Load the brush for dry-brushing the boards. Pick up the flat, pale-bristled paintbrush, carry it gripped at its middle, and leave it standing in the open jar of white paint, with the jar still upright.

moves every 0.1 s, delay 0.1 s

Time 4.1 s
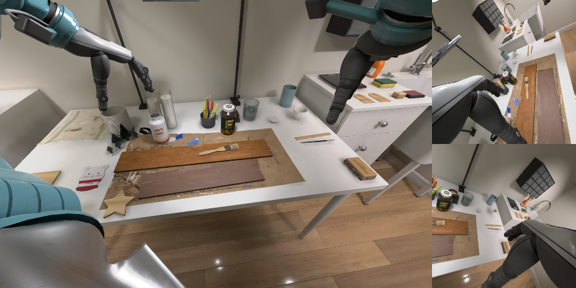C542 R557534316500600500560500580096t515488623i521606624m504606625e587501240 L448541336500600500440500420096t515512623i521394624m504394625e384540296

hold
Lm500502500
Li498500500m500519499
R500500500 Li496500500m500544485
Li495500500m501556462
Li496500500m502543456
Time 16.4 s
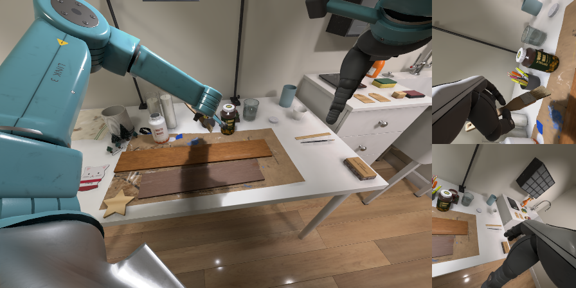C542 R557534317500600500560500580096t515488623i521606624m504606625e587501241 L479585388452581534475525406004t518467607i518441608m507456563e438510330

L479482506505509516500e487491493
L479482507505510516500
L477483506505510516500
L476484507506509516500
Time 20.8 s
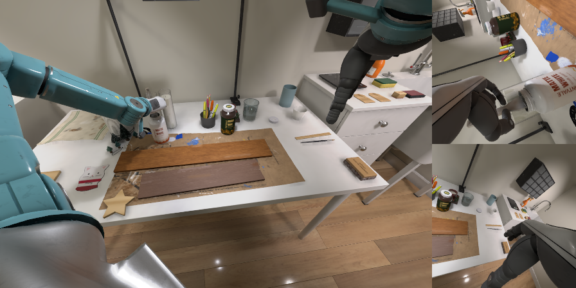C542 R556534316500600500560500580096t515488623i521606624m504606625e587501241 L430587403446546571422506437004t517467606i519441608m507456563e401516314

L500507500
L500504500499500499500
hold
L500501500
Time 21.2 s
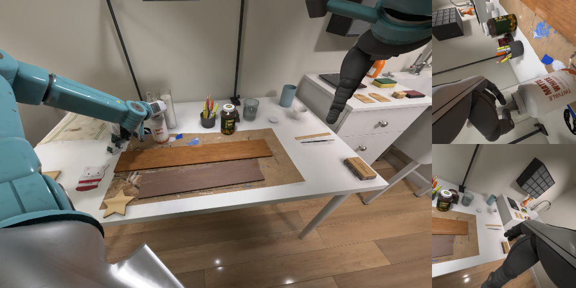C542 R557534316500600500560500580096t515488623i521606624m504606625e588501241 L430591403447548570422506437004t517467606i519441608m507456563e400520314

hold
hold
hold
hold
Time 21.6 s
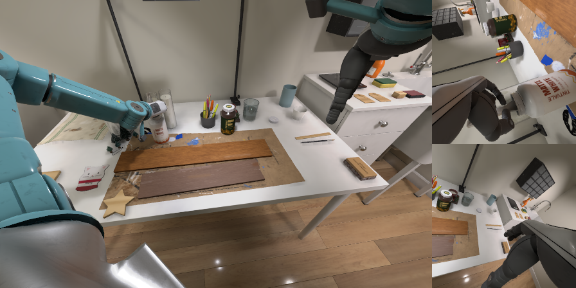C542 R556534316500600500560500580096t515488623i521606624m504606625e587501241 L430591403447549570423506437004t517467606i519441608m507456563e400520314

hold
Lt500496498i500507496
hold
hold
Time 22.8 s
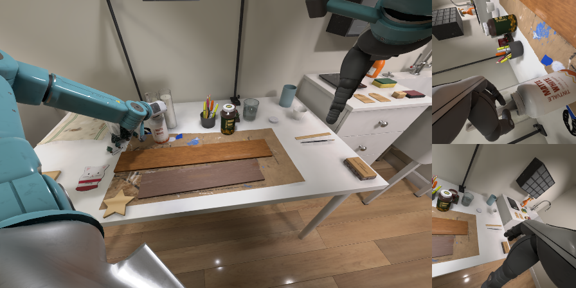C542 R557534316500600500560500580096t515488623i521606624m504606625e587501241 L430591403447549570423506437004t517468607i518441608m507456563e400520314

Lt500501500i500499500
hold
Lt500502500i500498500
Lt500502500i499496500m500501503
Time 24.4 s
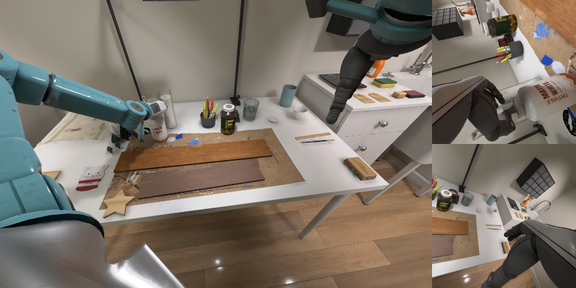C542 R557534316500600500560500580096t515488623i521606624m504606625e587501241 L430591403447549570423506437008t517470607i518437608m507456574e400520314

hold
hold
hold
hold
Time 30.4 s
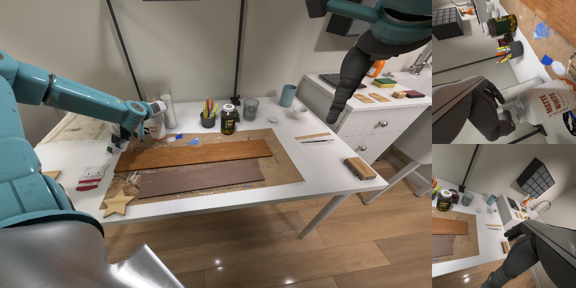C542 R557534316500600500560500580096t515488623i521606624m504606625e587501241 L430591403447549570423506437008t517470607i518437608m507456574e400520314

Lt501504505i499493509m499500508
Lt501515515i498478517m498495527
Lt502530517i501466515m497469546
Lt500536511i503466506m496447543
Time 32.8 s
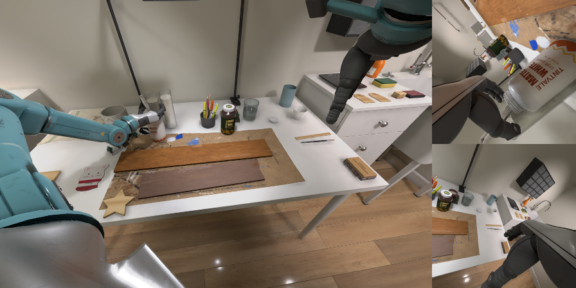C542 R556534316500600500560500580096t515488623i521606624m504606625e587501241 L427591408484502599401501484061t515491624i521415625m504414625e393536310

hold
hold
hold
hold
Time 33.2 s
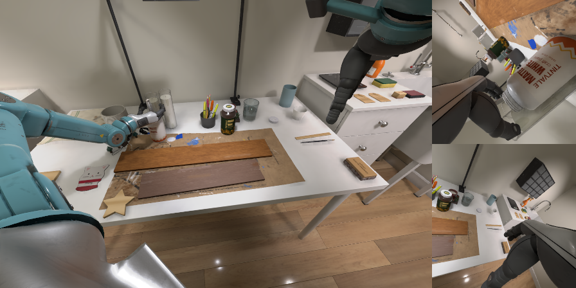C542 R557534316500600500560500580096t515488623i521606624m504606625e587501241 L427591408486500599401500486061t515491624i521415625m504414625e393538310

hold
hold
Li500501500
L499500500t500494500i500507500m500506500
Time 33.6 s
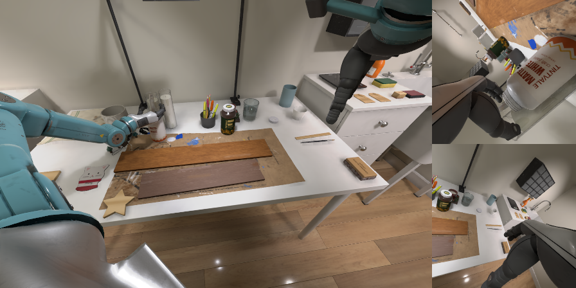C542 R557534316500600500560500580096t515488623i521606624m504606625e587501241 L427591408486500599401500486061t515491624i521415625m504414625e393538310

L498500501500499501500t500489500i500512500m500512500
L498500501t500488500i500512500m500512500
L498500501t500489500i500512500m500512500
Lt500490500i500512500m500512500
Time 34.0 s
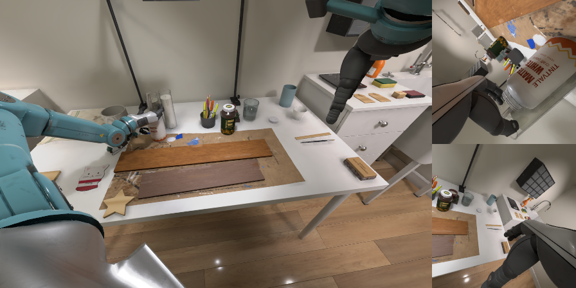C542 R556534316500600500560500580096t515488623i521606624m504606625e587501241 L427591408485500599401500485043t515483624i521425625m504424625e393537310

Lt500491500i500512500m500512500
Lt500490500i500501500m500512500
Lt500489500i500495500m500505500
Lt500496500m500505500
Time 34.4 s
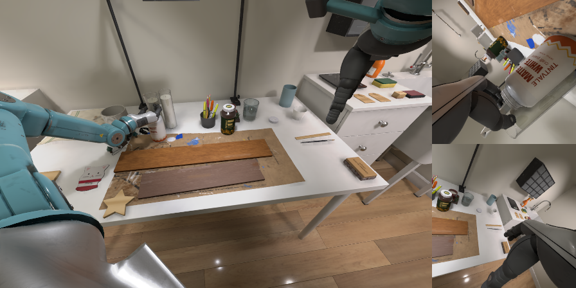C542 R556534316500600500560500580096t515488623i521606624m504606625e587501241 L426591408485500599401500485019t515472625i521437625m504438625e393537310

Lt500500499i500501500m500501500
Lt500497498i500508499m500503499
Lt501489496i500513497m500504498
Lt500500501i500501500m500501500
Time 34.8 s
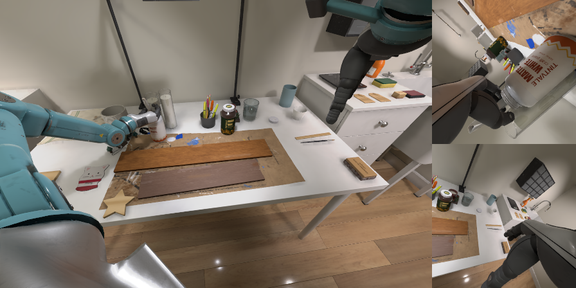C542 R557534316500600500560500580096t515488623i521606624m504606625e587501241 L426591408485500599401500485014t515467624i521434625m504442625e393538310

Lt499500502i500502501
hold
Lt500501500i500499500
Lt501492497i500504498m500502499
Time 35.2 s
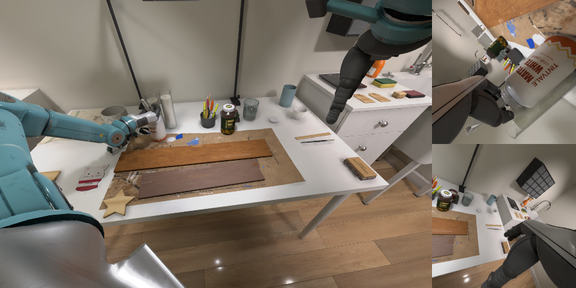C542 R557534316500600500560500580096t515488623i521606624m504606625e587501241 L426591408485500599401500485008t515465625i521439626m504443625e393538310

Lt500499500i500504500m499500500
Lm500499500
Lm500499500
hold
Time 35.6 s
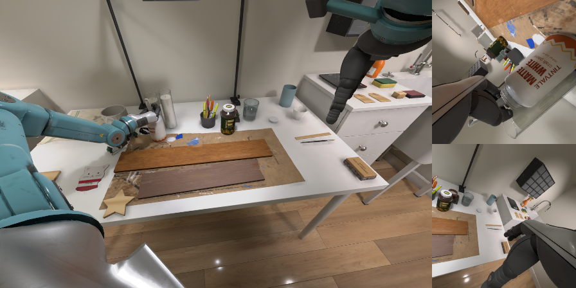C542 R556534316500600500560500580096t515488623i521606624m504606625e587501241 L426591408485500599401500485004t515462624i521443625m504444625e393538310

hold
hold
hold
hold
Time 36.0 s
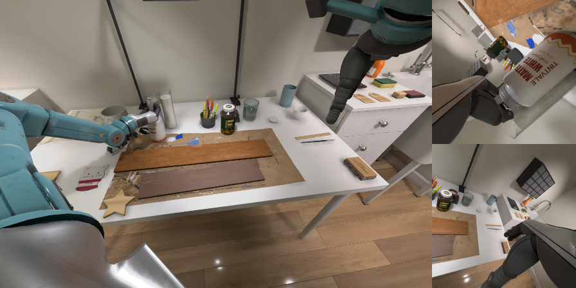C542 R556534316500600500560500580096t515488623i521606624m504606625e587501241 L426591408485500599401500485005t515464625i521443625m504443625e393538310

hold
hold
L501500496
L502500491
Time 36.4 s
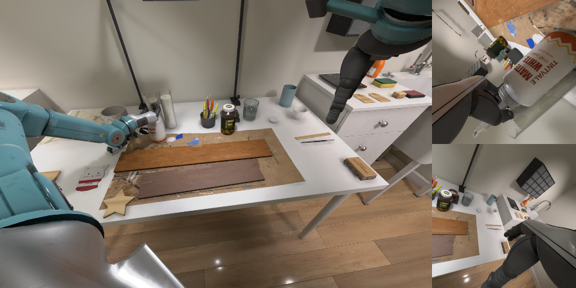C542 R556534316500600500560500580096t515488623i521606624m504606625e587501241 L426591408485500599401500485005t515464625i521443625m504443625e393538310

L502500489
L502500489
L502500489
L502499489
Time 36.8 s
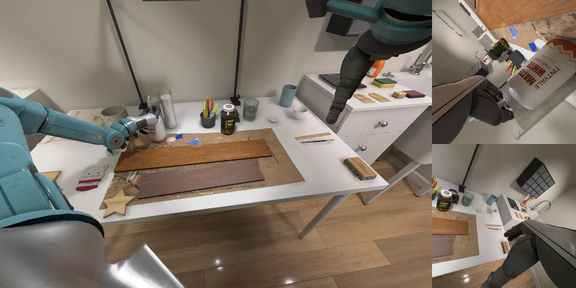C542 R556534316500600500560500580096t515488623i521606624m504606625e587501241 L427591404485500599401500485006t515464625i521443626m504443625e394534310

L502500489
L502500490
L501500494
L500500498
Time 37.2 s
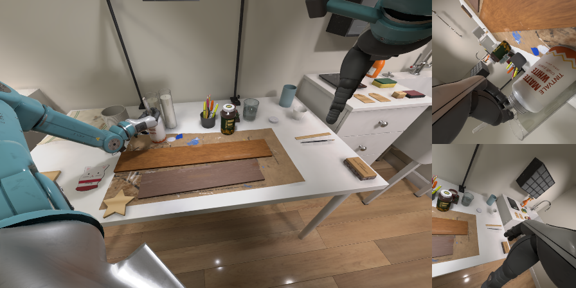C542 R556534316500600500560500580096t515488623i521606624m504606625e587501241 L428591400485500599401500485006t515464625i521443626m504443625e394530310

hold
hold
hold
hold
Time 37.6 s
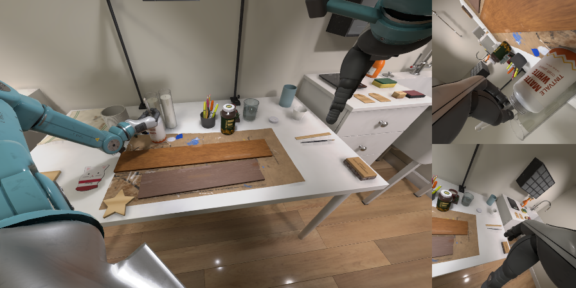C542 R556534316500600500560500580096t515488623i521606624m504606625e587501241 L428591399485500599401500485006t515464625i521443626m504443625e394530310

Lt500497500i500502500
Lt500493500i500506500m500504501
Lt500496500
Lt500499499i500501499m500502500
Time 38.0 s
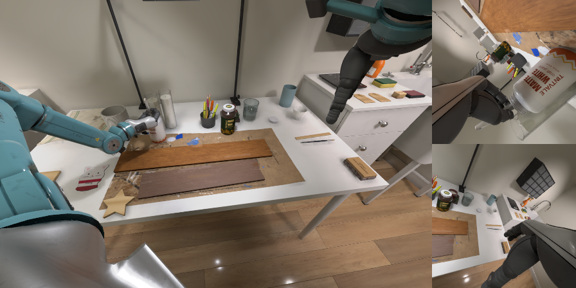C542 R557534316500600500560500580096t515488623i521606624m504606625e587501241 L428591399485500599401500485004t515463625i521444626m504443625e394530310

Lt501490496i500506497m500501498
Lt502481493i499509496m500503497
Lt503475491i499514495m500505497
Lt502477491i499514494m501506497
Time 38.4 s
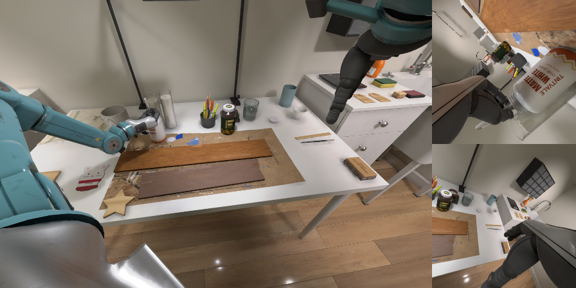C542 R557534316500600500560500580096t515488623i521606624m504606625e587501241 L428591399485500599401500485002t515462625i521445626m504444625e394530310

Lt502479492i499515494m501507497
hold
hold
hold
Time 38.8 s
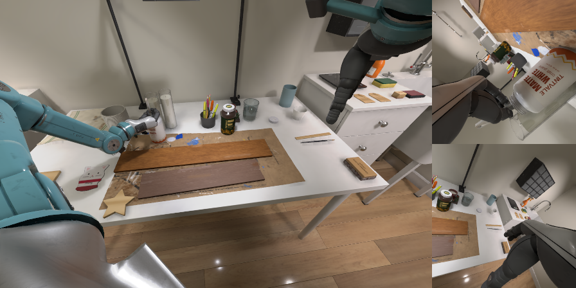C542 R557534316500600500560500580096t515488623i521606624m504606625e587501241 L428591399485500599401500485001t515460625i521445626m504444625e394530310

hold
hold
hold
hold
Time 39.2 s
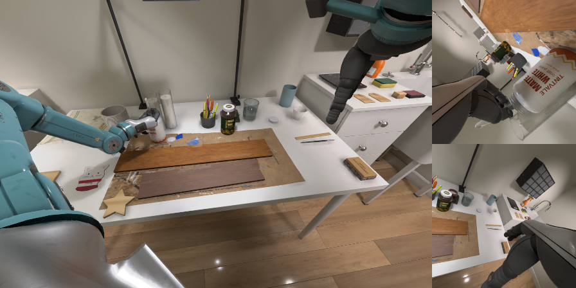C542 R557534316500600500560500580096t515488623i521606624m504606625e587501241 L428591399485500599401500485001t515460625i521445626m504444625e394530310

hold
hold
hold
hold
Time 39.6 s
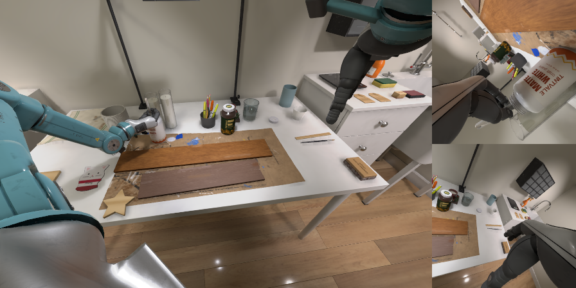C542 R556534316500600500560500580096t515488623i521606624m504606625e587501241 L428591399485500599401500485001t515460625i521445626m504444625e394530310

hold
hold
hold
hold
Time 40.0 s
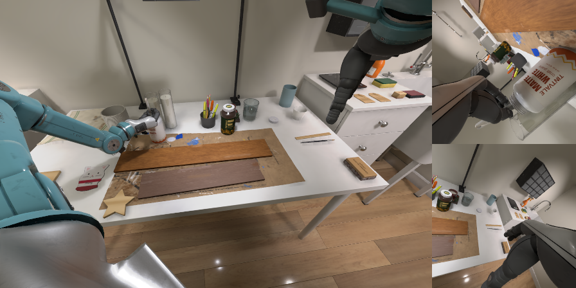C542 R557534316500600500560500580096t515488623i521606624m504606625e587501241 L428591399485500599401500485001t515460625i521445626m504444625e394530310

hold
hold
hold
hold
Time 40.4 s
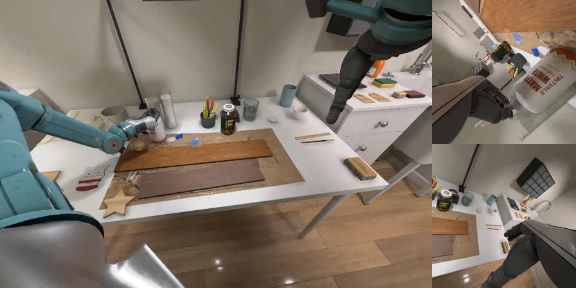C542 R557534316500600500560500580096t515488623i521606624m504606625e587501241 L428591399485500599401500485001t515460625i521445626m504444625e394530310

hold
hold
hold
hold
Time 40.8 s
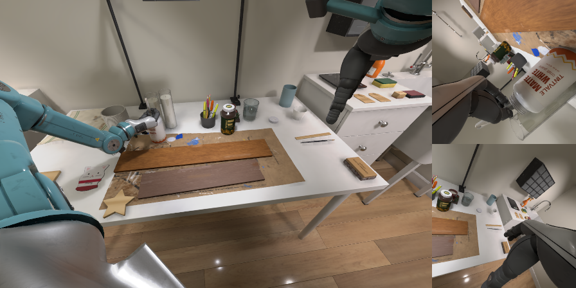C542 R557534316500600500560500580096t515488623i521606624m504606625e587501241 L428591399485500599401500485001t515460625i521445626m504444625e394530310

hold
hold
hold
hold
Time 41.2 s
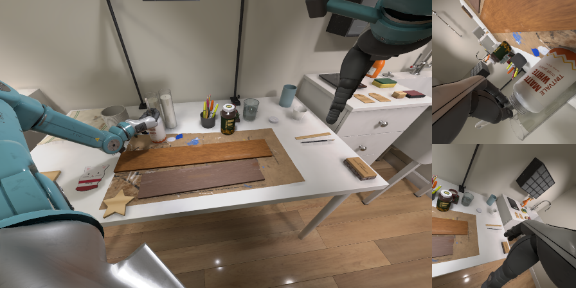C542 R557534316500600500560500580096t515488623i521606624m504606625e587501241 L428591399485500599401500485001t515460625i521445626m504444625e394530310

hold
hold
hold
hold
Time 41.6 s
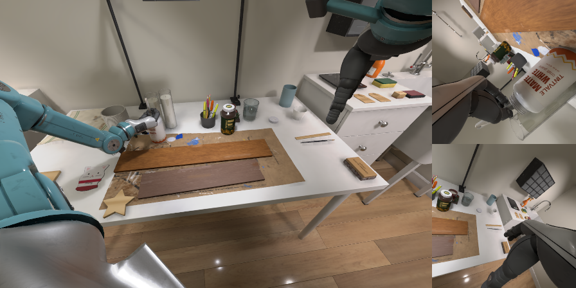C542 R557534316500600500560500580096t515488623i521606624m504606625e587501241 L428591399485500599401500485001t515460625i521445626m504444625e394530310

hold
hold
Lt503479492m500508496
hold
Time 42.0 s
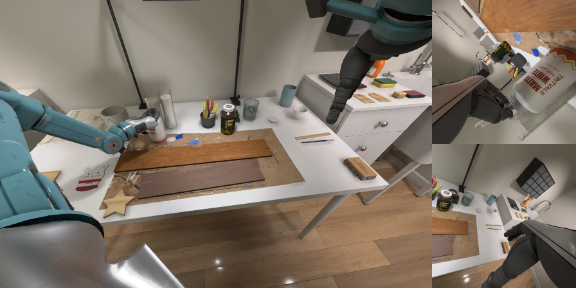C542 R557534316500600500560500580096t515488623i521606624m504606625e587501241 L428591399485500599401500485001t515460625i521445626m504444625e394530310

hold
hold
hold
hold
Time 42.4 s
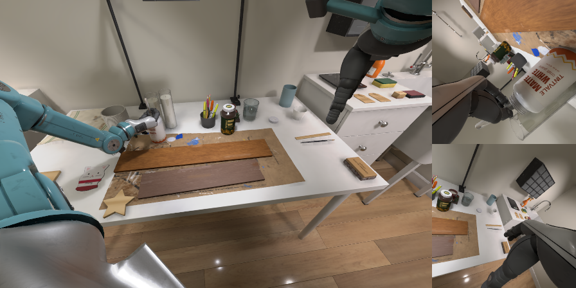C542 R557534316500600500560500580096t515488623i521606624m504606625e587501241 L428591399485500599401500485001t515461625i521445626m504444625e394530310

hold
hold
hold
hold
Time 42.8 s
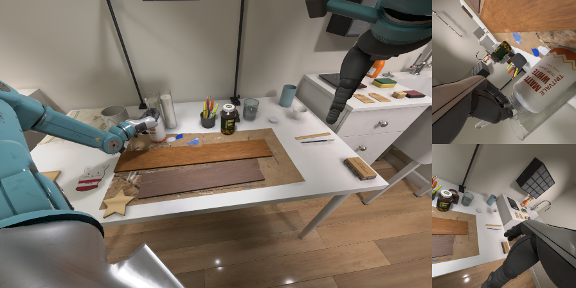C542 R557534316500600500560500580096t515488623i521606624m504606625e587501241 L428591399485500599401500485001t515461625i521445626m504444625e394530310

hold
hold
hold
hold
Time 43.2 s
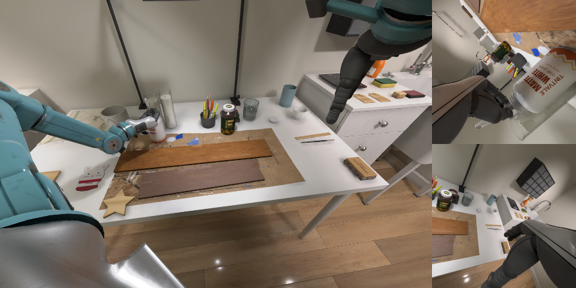C542 R557534316500600500560500580096t515488623i521606624m504606625e587501241 L428591399485500599401500485001t515461625i521445626m504444625e394530310

hold
hold
hold
hold
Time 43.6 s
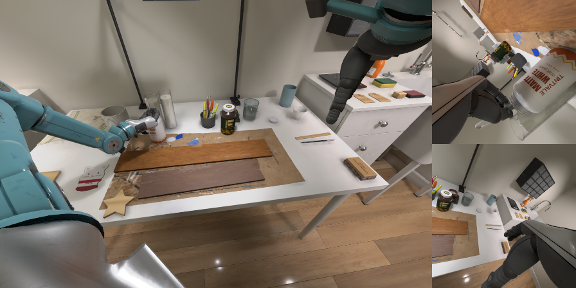C542 R557534316500600500560500580096t515488623i521606624m504606625e587501241 L428591399485500599401500485001t515461625i521445626m504444625e394530310

hold
hold
hold
hold
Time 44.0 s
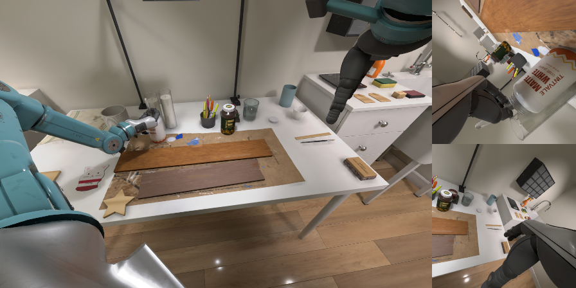C542 R557534316500600500560500580096t515488623i521606624m504606625e587501241 L428591399485500599401500485001t515461625i521445626m504444625e394530310

hold
hold
hold
hold
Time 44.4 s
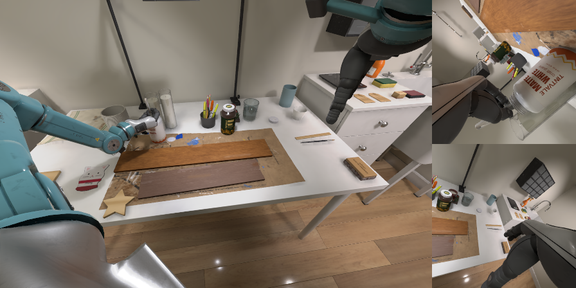C542 R557534316500600500560500580096t515488623i521606624m504606625e587501241 L428591399485500599401500485001t515461625i521445626m504444625e394530310

hold
hold
hold
hold
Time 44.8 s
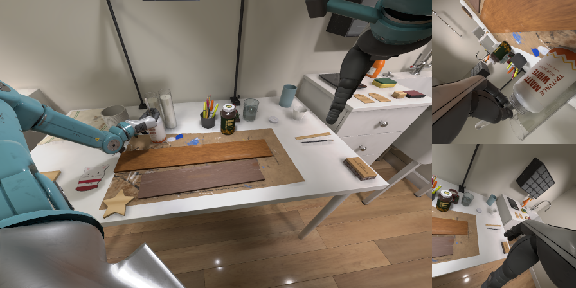C542 R557534316500600500560500580096t515488623i521606624m504606625e587501241 L428591399485500599401500485001t515461625i521445626m504444625e394530310

hold
hold
hold
hold
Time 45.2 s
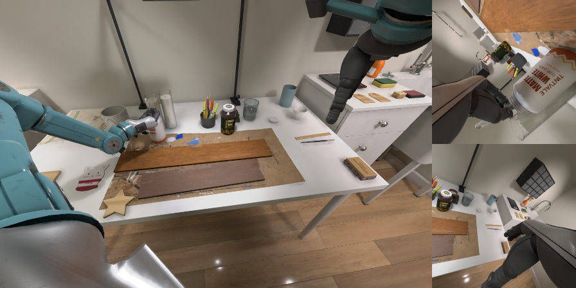C542 R557534316500600500560500580096t515488623i521606624m504606625e587501241 L428591399485500599401500485001t515461625i521445626m504444625e394530310

hold
hold
hold
hold
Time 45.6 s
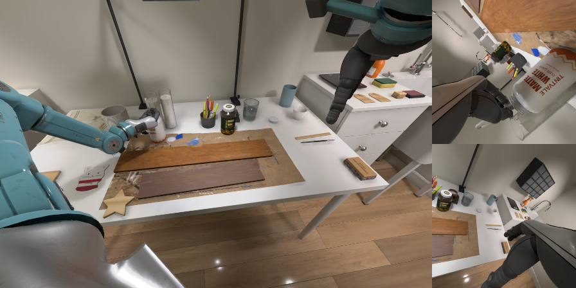C542 R557534316500600500560500580096t515488623i521606624m504606625e587501241 L428591399485500599401500485001t515461625i521445626m504444625e394530310

hold
hold
hold
hold
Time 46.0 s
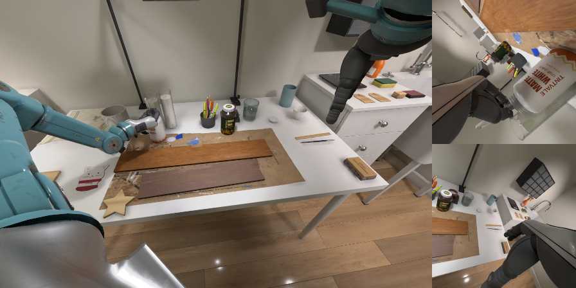C542 R557534316500600500560500580096t515488623i521606624m504606625e587501241 L428591399485500599401500485001t515461625i521445626m504444625e394530310

hold
hold
hold
hold
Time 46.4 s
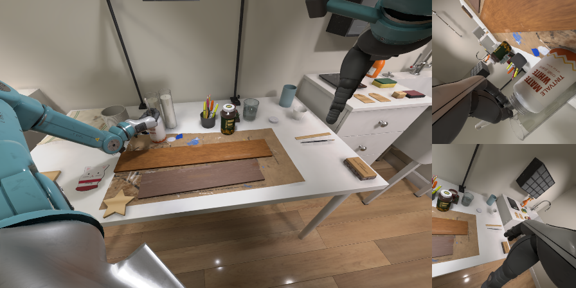C542 R557534316500600500560500580096t515488623i521606624m504606625e587501241 L428591399485500599401500485001t515461625i521445626m504444625e394530310

hold
hold
hold
hold
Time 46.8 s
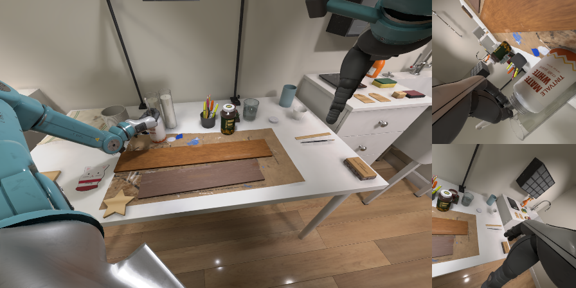C542 R557534316500600500560500580096t515488623i521606624m504606625e587501241 L428591399485500599401500485001t515461625i521445626m504444625e394530310

hold
hold
hold
hold
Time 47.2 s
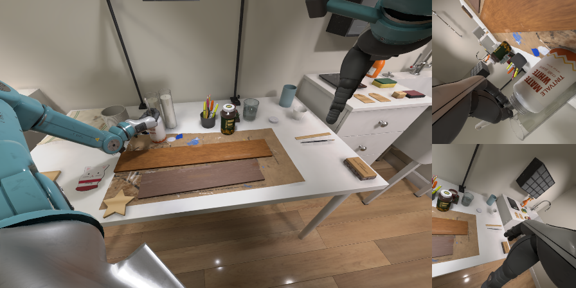C542 R557534316500600500560500580096t515488623i521606624m504606625e587501241 L428591399485500599401500485001t515461625i521445626m504444625e394530310

hold
hold
hold
hold
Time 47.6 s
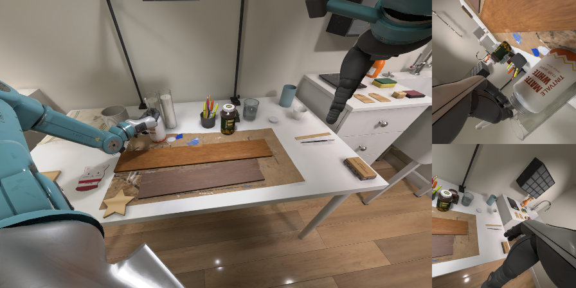C542 R557534316500600500560500580096t515488623i521606624m504606625e587501241 L428591399485500599401500485001t515461625i521445626m504444625e394530310

hold
hold
hold
hold
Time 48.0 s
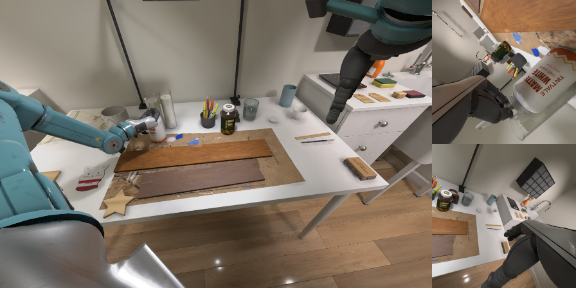C542 R557534316500600500560500580096t515488623i521606624m504606625e587501241 L428591399485500599401500485001t515461625i521445626m504444625e394530310

hold
hold
hold
L500497502495500498500
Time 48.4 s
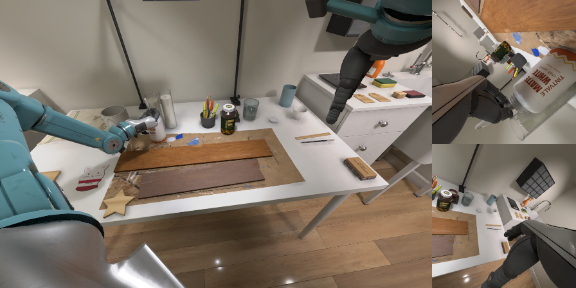C542 R557534316500600500560500580096t515488623i521606624m504606625e587501241 L428591399485500599401500485001t515461625i521445626m504444625e394530310

L500494505491500497500
L500490506489500496500e509475504
L500488506488500496500e510473503
L500486505489500496500
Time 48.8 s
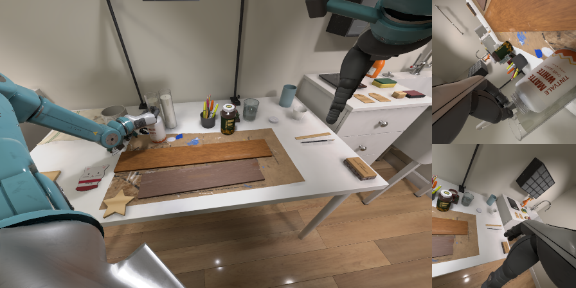C542 R556534316500600500560500580096t515488623i521606624m504606625e587501241 L428589401485511598401502485001t515461625i521445626m504445625e396524311

L499486504490500497500
L499488502493500498500
L500492501496500499500
L500496501
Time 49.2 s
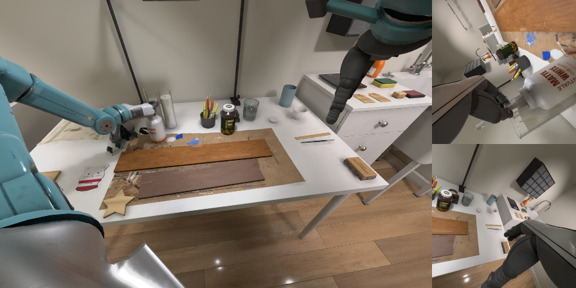C542 R557534316500600500560500580096t515488623i521606624m504606625e587501241 L428585402486525596401504485001t515461625i521445626m504445625e400514311

hold
hold
hold
hold
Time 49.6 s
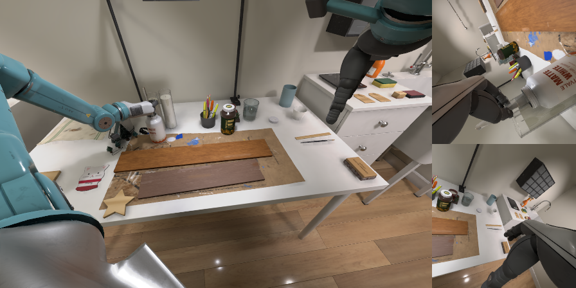C542 R556534316500600500560500580096t515488623i521606624m504606625e587501241 L428584402486527595401504485001t515461625i521445626m504445625e400513311

hold
hold
hold
hold
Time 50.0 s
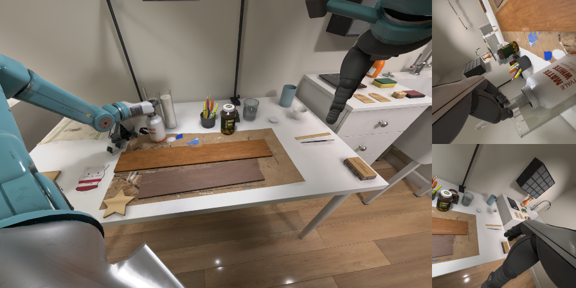C542 R557534316500600500560500580096t515488623i521606624m504606625e587501241 L428584403486526595401504485001t515461625i521445626m504445625e400513311

hold
hold
hold
hold
